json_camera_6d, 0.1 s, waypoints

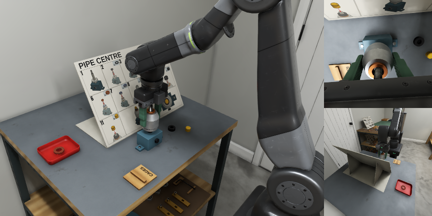R -39 37 902, -5 86 51, 66 -35 66, 57. Base. Camera 598, 5 -86 -51
{"arm": {"position": [-0.039, 0.037, 0.902], "rotation": [-0.747, -0.374, 0.549, 0.663, -0.352, 0.661], "gripper": 0.057}, "base": [0.000, 0.000, 0.000]}

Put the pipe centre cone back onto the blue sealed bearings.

{"arm": {"position": [-0.039, 0.037, 0.902], "rotation": [-0.748, -0.371, 0.551, 0.662, -0.351, 0.662], "gripper": 0.047}, "base": [0.000, 0.000, 0.000]}
